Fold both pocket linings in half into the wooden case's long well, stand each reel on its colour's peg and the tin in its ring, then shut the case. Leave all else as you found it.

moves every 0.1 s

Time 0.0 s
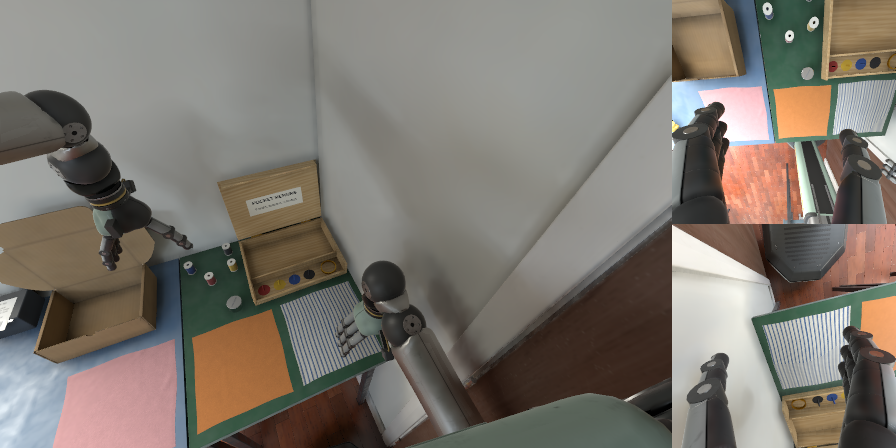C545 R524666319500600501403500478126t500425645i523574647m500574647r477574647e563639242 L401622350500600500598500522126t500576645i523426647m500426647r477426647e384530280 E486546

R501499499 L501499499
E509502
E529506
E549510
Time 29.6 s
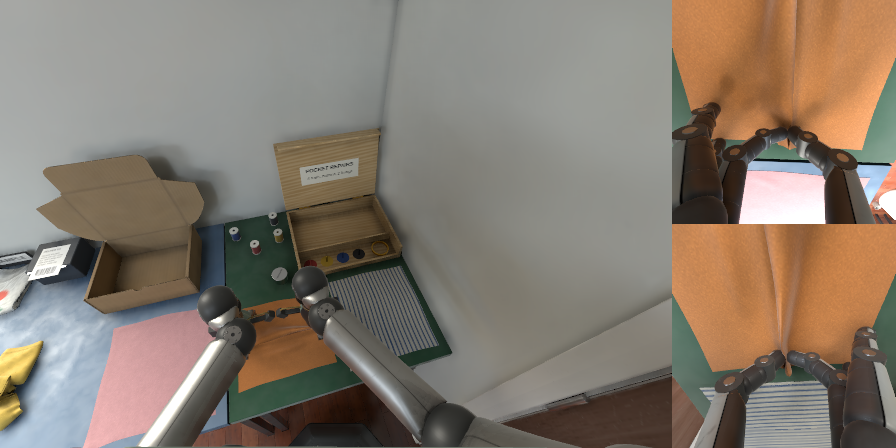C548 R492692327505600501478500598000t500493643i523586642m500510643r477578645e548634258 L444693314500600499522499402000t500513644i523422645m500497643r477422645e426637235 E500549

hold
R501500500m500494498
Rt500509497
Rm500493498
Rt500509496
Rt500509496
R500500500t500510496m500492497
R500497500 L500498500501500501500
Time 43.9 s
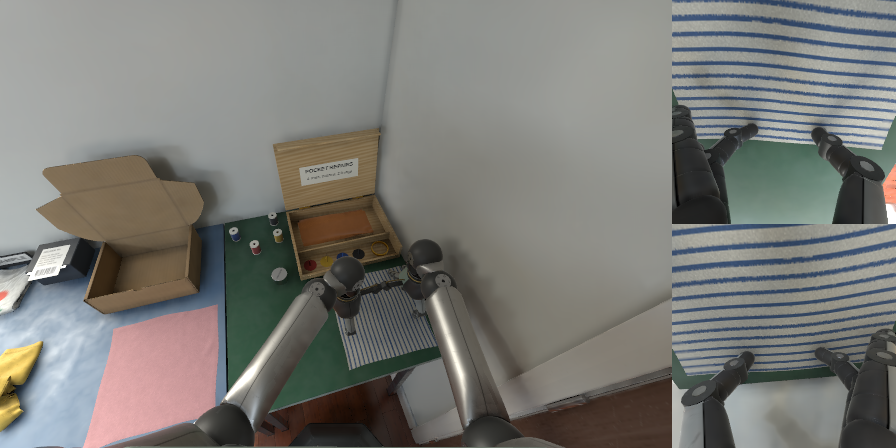C548 R558692345505600502478499597070t500456645i523598633m500543646r477602629e563636253 L510693332500600500522500402056t500541645i523402633m500467645r477405635e458634258 E500549

Rt500503500m500496501 L500503499t500487499i500506505m500517498r500506505
R500502500t500507500i500502498m500489500r500497503 Lt500484498i500506505m500511498r500503502
Rt500512499i500499501m500482498r500494505 Lt500484498i500507505m500509499r500501501
R500500500t500513499i500496503m500481498r500494505 L500500500500500500500t500501501i500492493m500496503r500488490
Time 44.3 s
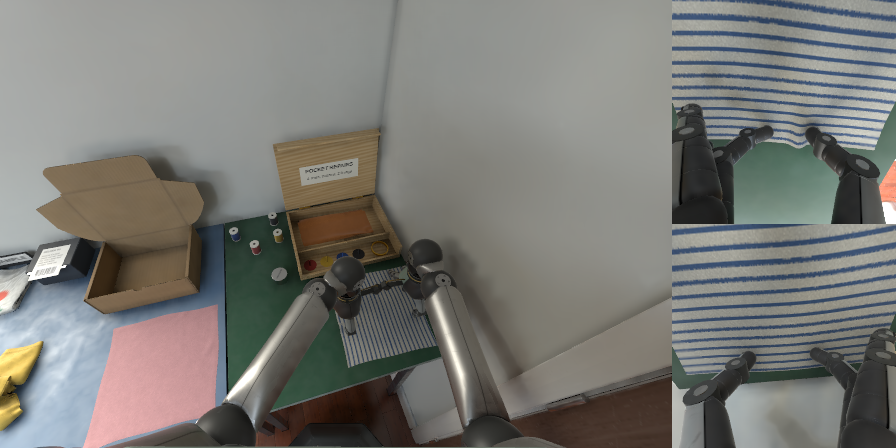C548 R558692345505600502478499597057t500459645i523597635m500534646r477599632e563636254 L510693331500600499522499402034t500532644i523409638m500481644r477409639e459634258 E500549

Rt500514499i500495504m500484498r500494505 Lt500504501m500497503
Rt500515498i500494504m500488498r500494505 Lm500500502
Rt500514498i500494504m500489498r500494505 Lm500502501
Rt500513498m500490498r500494504 Lm500503501
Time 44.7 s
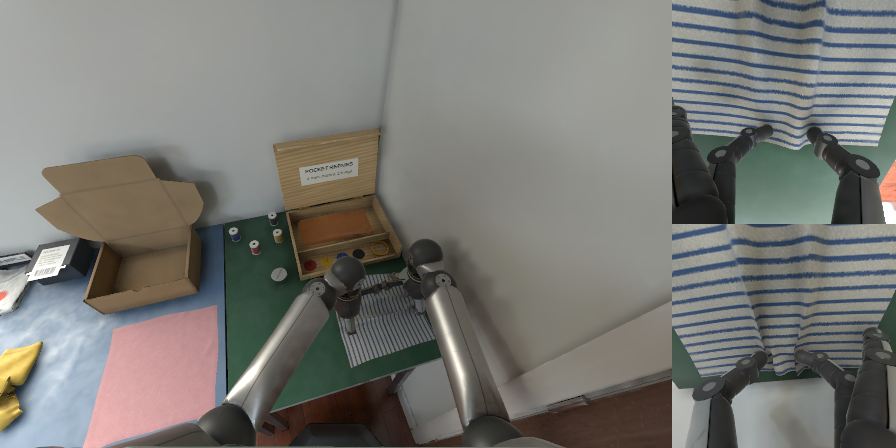C548 R558692345505600502478499597027t500474643i523590639m500518643r477592638e563636253 L510692331500600499522499402039t500536645i523398629m500480646r477398629e459634258 E500549

Rt500511499i500495503m500492499 Lm500503501
Rt500509499i500495503m500493499r500497502 Lm500504501
Rt500508499m500493499r500496503 Lm500505500
R499501499t500507499i500496502m500494499r500496503 L499502498m500506500
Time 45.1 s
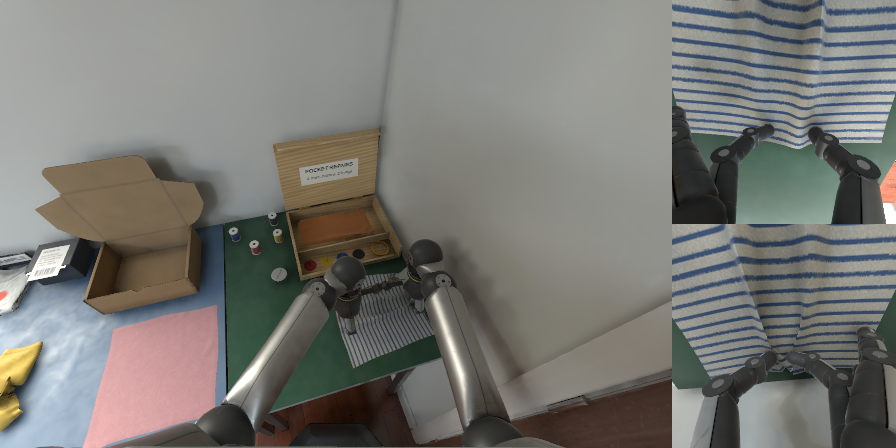C548 R558692345505600502478499597008t500484642i523585642m500509642r477588641e563636253 L510692331500600500522500402039t500538645i523397629m500481647r477398629e459634258 E500549

R500502499t500506499m500494499r500498501 Lt500499500m500503499
R500502499t500506499m500495499r500502499 Lt500494499i500502502m500509497r500502502
Ri500497501 Lt500490498i500506505m500515494r500506505
Rt500506500m500497500 Lt500488498m500517494
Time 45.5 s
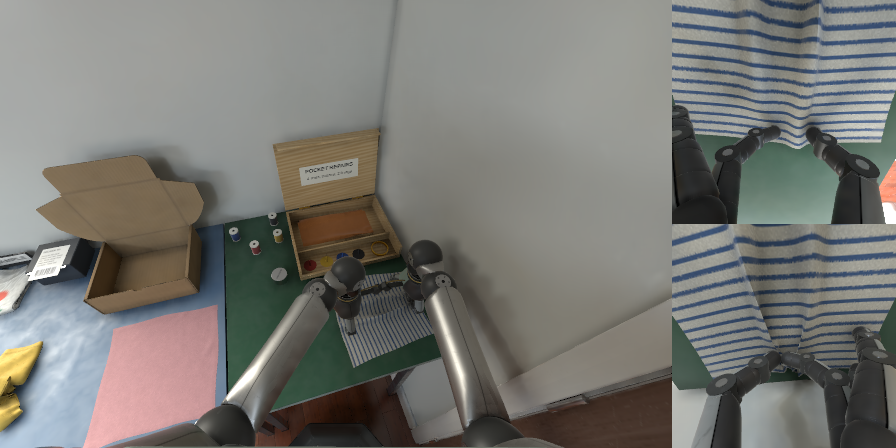C548 R558692345505600502478499597000t500488642i523581644m500504641r477587642e563636253 L510693331500600499522499402024t500533644i523401632m500492643r477401632e459634258 E500549

Rt500506499i500497501m500497500 Lt500489498i500506505m500512495r500506505
Ri500497501 Lt500490498i500506505m500508497r500506505
Rt500507498m500496499 Lt500501501i500494495m500491505r500494495
Lt500500501i500493494m500493506
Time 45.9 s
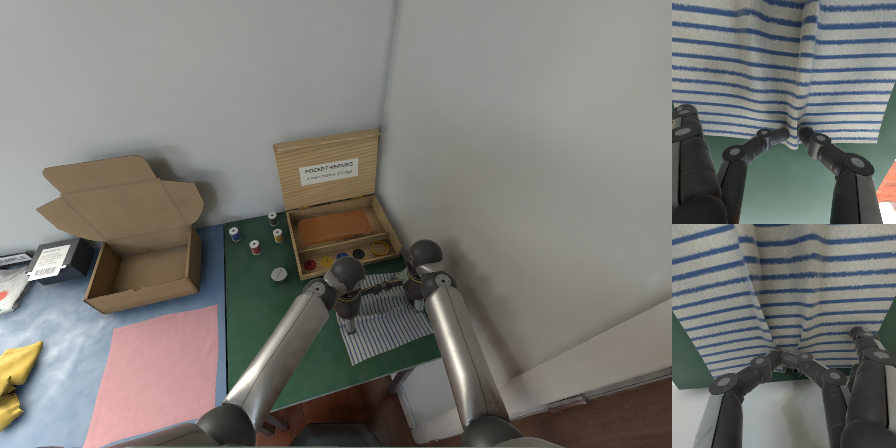C548 R558692345505600502478499597000t500489642i523579644m500503642r477587641e563636253 L510693331500600499522499402013t500527643i523402633m500496643r477402634e459634258 E500549

Rm500496499 Lt500498502m500495506
Rt500506499 Lm500501502
Rm500495498 Lt500497501m500503501
Rt500507498 Lt500495500m500505500
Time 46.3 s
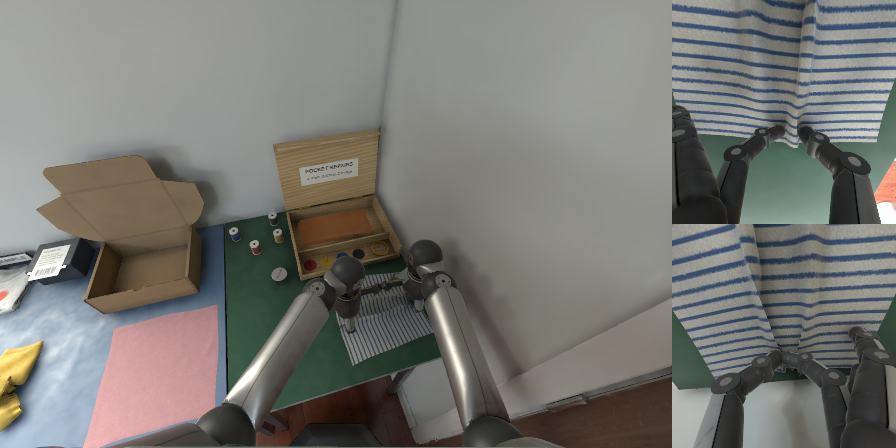C548 R558692345505600502478499597000t500490643i523579644m500503642r477587641e563636253 L510692331500600499522499402015t500526645i523399630m500494647r477397629e459634258 E500549

Rm500494498 Lt500495500
Lt500495500m500503500
L500501498t500495500m500500499
Rt500507498 Lt500495500
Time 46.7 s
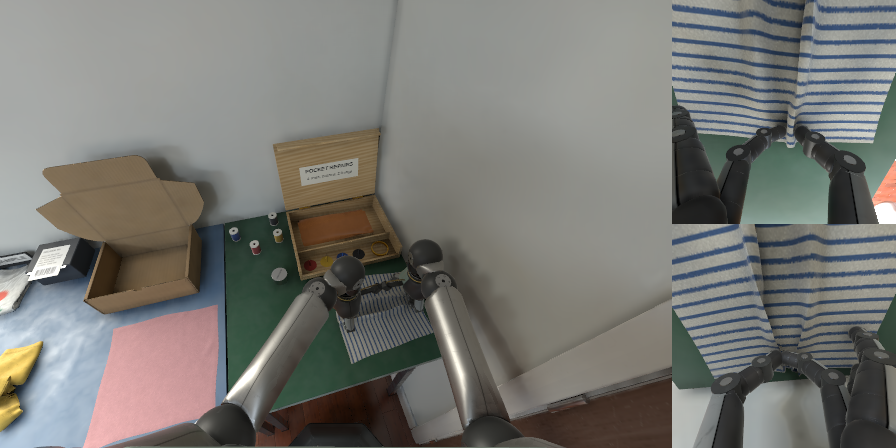C548 R558692345505600502478499597000t500490643i523578645m500503643r477587641e563636253 L510692331500600499522499402008t500521645i523398630m500495647r477397629e459634258 E500549

Rm500494497 Lt500494500
Rt500508498 Lt500494500
Rm500493497 Lt500494500
Lt500495498i500499499m500506497r500501501
Lt500491496i500502502m500513494r500505504
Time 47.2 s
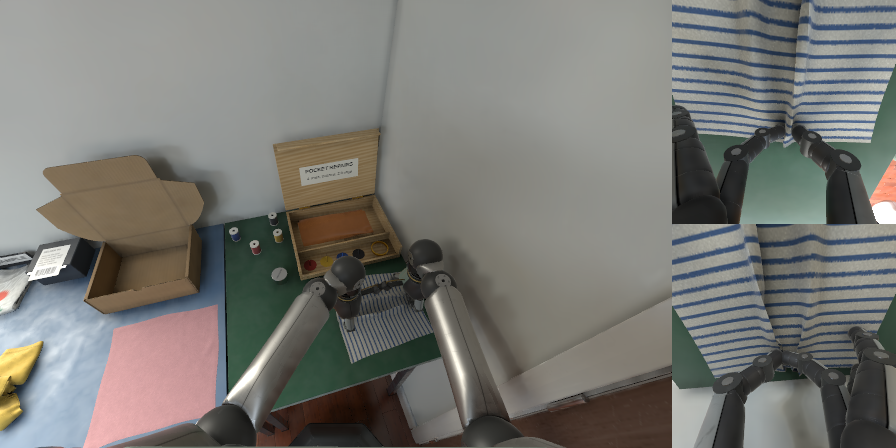C548 R558692345505600502478499597000t500491643i523578645m500503643r477587641e563636254 L510692331500600499522499402006t500518646i523399630m500495646r477398629e459634258 E500549

Rt500508497 Lt500488495i500506505m500518492r500506505
Li500508506r500506505
Li500508506r500506505
Li500507505r500506505
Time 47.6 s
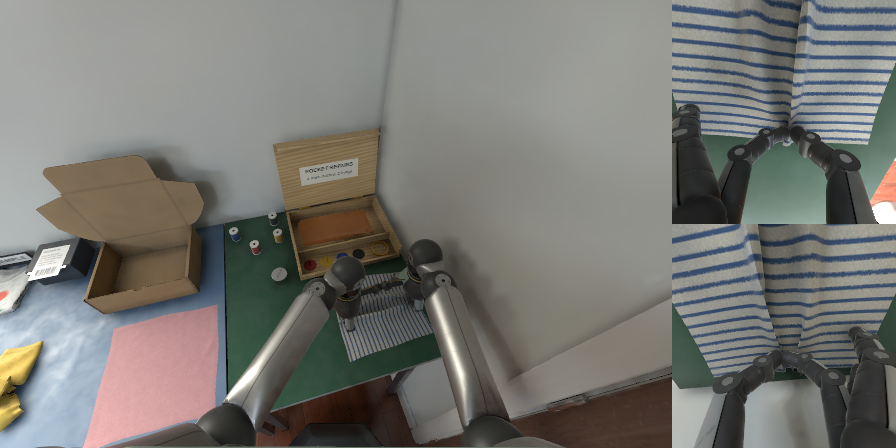C548 R558692345505600502478499597000t500491643i523578645m500503643r477587641e563636254 L510693331500600499522499402000t500516644i523407637m500499645r477405635e459634258 E500549

Li500507504r500507505
Lt500490496i500507504r500507504
Li500506504r500504503
Li500507504r500505503
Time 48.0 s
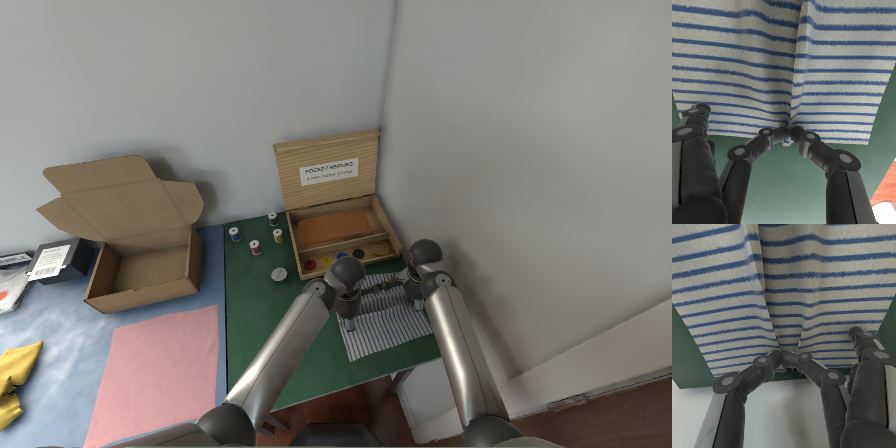C548 R558692345505600502478499597000t500491643i523578645m500503643r477587641e563636254 L510693331500600499522499402000t500516644i523414642m500499645r477411640e459634258 E500549

Lr500505503
Li500502501r500502501
Li500502501r500502501
Lr500502501
R499499501501500500500 L499496500
R499494501 L499491500501500500500r500502501
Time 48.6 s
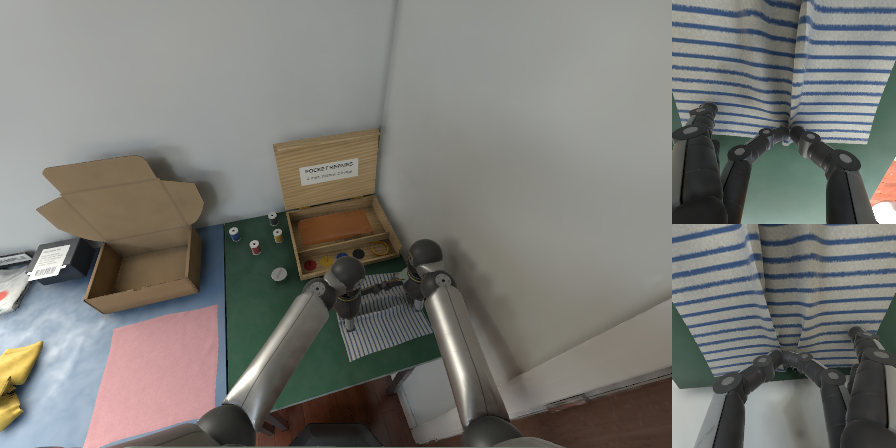C548 R558691345505600502478499597000t500491643i523578645m500504643r477587641e563636253 L510692331500600499522499402000t500516644i523420644m500499645r477417643e459634258 E500549

R499486500502500500500m500491496 L499484500503500500500r500502501
R499477498504500501500t500508497 L498477500504500501500
R498469499506500502500 L498470501506500501500
R497466501507500502500t500498502i500524484m500504503r500515488 L498467502508500501500r500501500
